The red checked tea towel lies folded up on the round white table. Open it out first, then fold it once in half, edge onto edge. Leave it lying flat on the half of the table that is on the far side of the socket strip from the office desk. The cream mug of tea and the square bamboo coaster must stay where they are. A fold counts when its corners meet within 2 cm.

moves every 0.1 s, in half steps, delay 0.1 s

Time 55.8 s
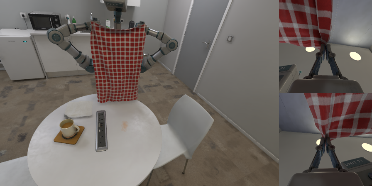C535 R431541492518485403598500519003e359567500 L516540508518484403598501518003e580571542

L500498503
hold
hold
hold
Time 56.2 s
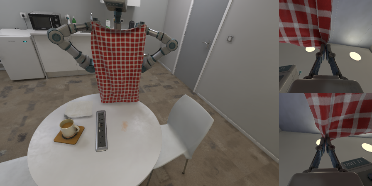C535 R432541492518485403598500519003e359567500 L516541508518484403598501518003e580571542

hold
hold
hold
hold
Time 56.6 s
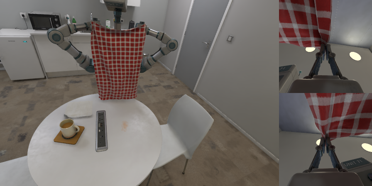C535 R432541492518485403598500519003e359567500 L516541508518484403598501518003e580571542

hold
hold
hold
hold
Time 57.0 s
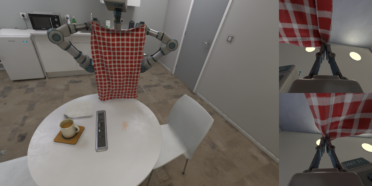C535 R432541492518485403598500519003e359567500 L516541508518484403598501518003e580571542

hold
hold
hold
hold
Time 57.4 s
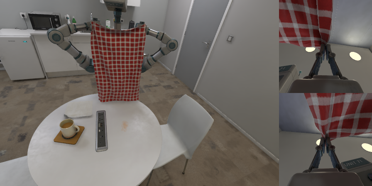C535 R432541492518485403598500519003e359567500 L516541508518484403598501518003e580571542

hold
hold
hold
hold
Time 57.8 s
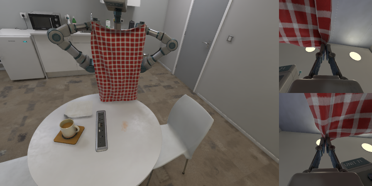C535 R432541492518485403598500519003e359567500 L516541508518484403598501518003e580571542

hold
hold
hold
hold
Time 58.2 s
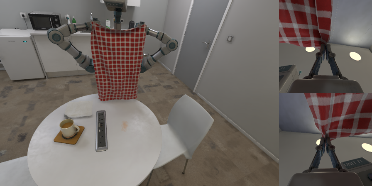C535 R432541492518485403598500519003e359567500 L516541508518484403598501518003e580571542

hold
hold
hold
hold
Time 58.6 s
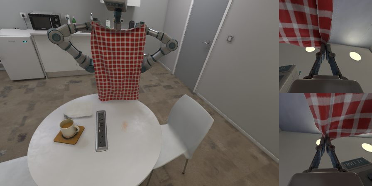C535 R432541492518485403598500519003e359567500 L516541508518484403598501518003e580571542

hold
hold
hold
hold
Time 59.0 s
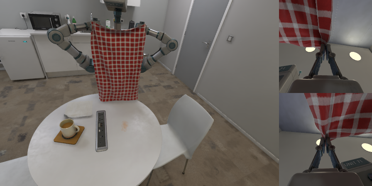C535 R432541492518485403598500519003e359567500 L516541508518484403598501518003e580571542

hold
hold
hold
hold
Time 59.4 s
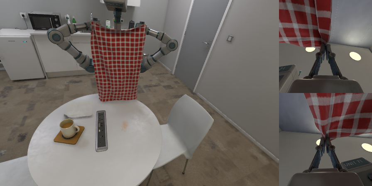C535 R432541492518485403598500519003e359567500 L516541508518484403598501518003e580571542

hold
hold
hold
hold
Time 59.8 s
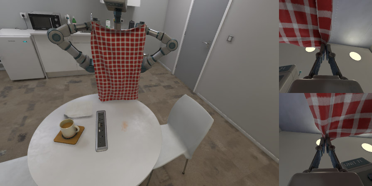C535 R432541492518485403598500519003e359567500 L516541508518484403598501518003e580571542

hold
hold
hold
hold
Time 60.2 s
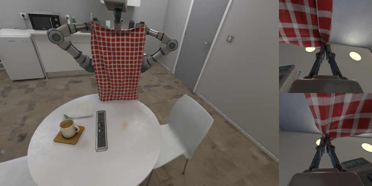C535 R432541492518485403598500519003e359567500 L516541508518484403598501518003e580571542

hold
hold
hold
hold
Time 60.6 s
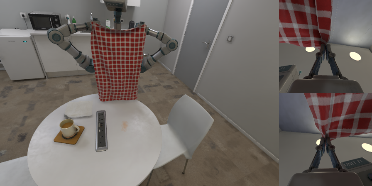C535 R432541492518485403598500519003e359567500 L516541508518484403598501518003e580571542

R501512483502500499500 L504510483503500500500
R503526461506500500500 L509526461506500500500
R507540434508500501500 L514540436508500501500
R508548420508500501500 L518550422511500501500
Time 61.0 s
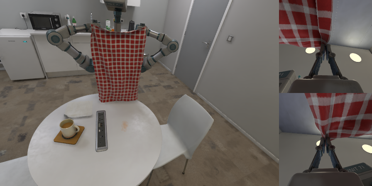C535 R433546484518489402598500519003e358570495 L518546500518488402598500518003e583575538

R510554416510500502500 L518556416511500501500
R511556417513500502500 L518556416513500502500e524540469
R514556417515500503500 L517556418515500503500e521538472
R515556419515500503500 L517558420515500503500e518538469
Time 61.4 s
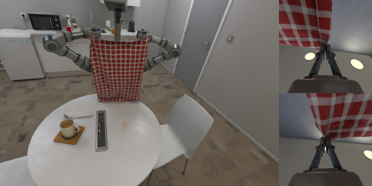C535 R435557467518497402598500518003e356577487 L522557483519497402598500519003e587581533

R515558419515500503500 L515558419515500503500e517538467
R515560419515500503500 L517560418515500503500e514540467
R514560420515500503500 L515562419515500503500e513540468
R514560420515500503500 L514562420515500503500e510536471
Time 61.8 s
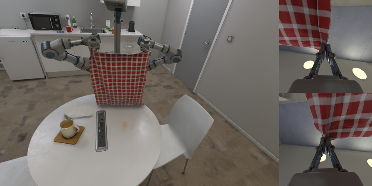C535 R439571448518509402598500518003e356585479 L525571464519509402598500519003e590589526

R514562423514500504500 L514562423515500503500
R514564423514500504500 L516564423514500504500
R515564425515500503500 L516564423513500502500
R515564425515500503500 L516564423514500501500
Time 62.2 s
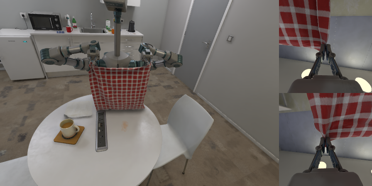C535 R442586430517520404598500518003e356594471 L529586446518521404598500519003e592597519

R515566425514498501500e506534476 L514566423515500503500e500532472
R513566426514498501500 L513566426514500504500e498530473
R512566427514500501500 L513568429513500502500e497532471
R515570427513500502500 L513570429514500501500e497530471
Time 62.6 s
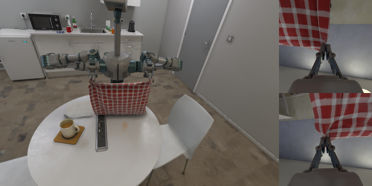C535 R445603411517533407598499518003e359603465 L532603427518533407598500519003e591606512

R514572430513500502500 L514572430514500501500
R511574433513500502500 L514574433513500502500
R513576434513500502500 L513576434513502502500
R513576434513500502500 L513576434513502502500
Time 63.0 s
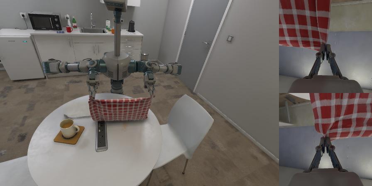C535 R448618397516542411598500518003e361608461 L535618413517542411598499519003e590611507

R513576434513500502500 L513576434513500502500e482526466
R513574434513498502500 L511576436513500502500e477522464
R511574436513498502500 L512576437513500502500
R512578437514500501500 L514578436513500502500
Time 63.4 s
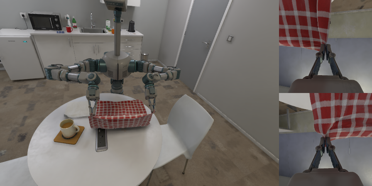C535 R451636382516551415598500518003e367615456 L537636398516551416598499518003e587617500

R512580437513500502500 L512578437511500504500
R512580440511500501500 L511580441510500502500
R510580444508500501500 L510580444510500502500e466532460
R510582444508500501500 L510582444510500502500e463530463
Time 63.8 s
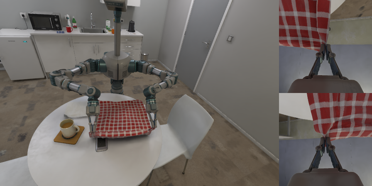C535 R454657366515560421598500518003e376625450 L540657383515560421598499518003e580626491

R510584444508500501500 L510582444507500502500e459536461
R510580447508500501500 L510580447507500502500
R509584448510500502500 L509582448508500501500
R510580444508500501500 L510580444508500501500
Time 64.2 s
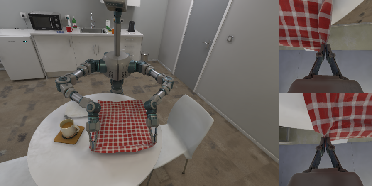C535 R456675355514565426598500518003e384631447 L542674372514565425598500518003e574632485

R513576444507500502500 L510576444507500502500
R512568446506500500500 L510566447507500502500
R511550457504500499500 L508548457504500502500
R505530472503500500500 L504530471503500500500
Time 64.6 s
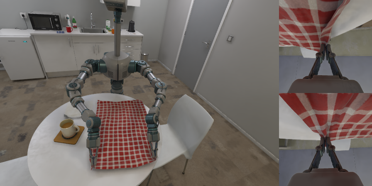C535 R458692343513570430598500519003e400640445 L545692359513570430598499518003e560641476

R502510487 L501510489
hold
hold
hold
